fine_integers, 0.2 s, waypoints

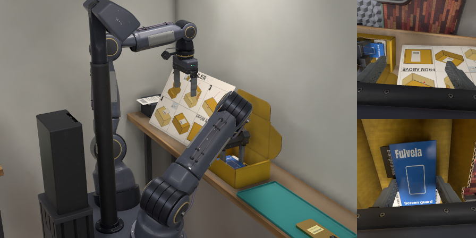R 503 92 37, 0 0 -100, -100 0 0, 69. L 426 304 277, 0 0 -100, 0 100 0, 110. Base. Camera -553 -1352 939, 46 80 -38, 87 -50 -1
50317,9250,3679,22169,-22258,73,6942,42594,30383,27674,3,-31401,15,11000,0,0,0

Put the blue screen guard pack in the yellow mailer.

50302,9319,3577,22174,-22258,71,8242,42612,30402,27653,2,-31409,-1,11000,1,-27,-1
